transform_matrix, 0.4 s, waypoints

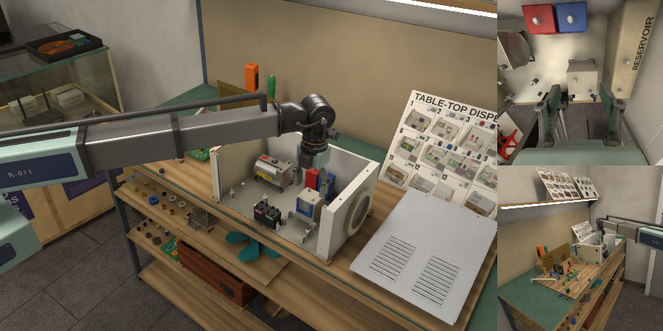R 714 -510 125, 0 0 -100, -1 -100 0, 66. Base. Camera -32 -926 829, 61 52 -60, 63 -77 -2
matrix: 1.000 -0.008 0.004 0.714 -0.008 -1.000 0.000 -0.510 0.004 0.000 -1.000 0.125; gripper: 0.066
base: 0.000 0.000 0.000

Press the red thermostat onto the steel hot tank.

matrix: 0.965 -0.241 0.100 0.717 -0.240 -0.970 -0.030 -0.396 0.104 0.005 -0.995 0.207
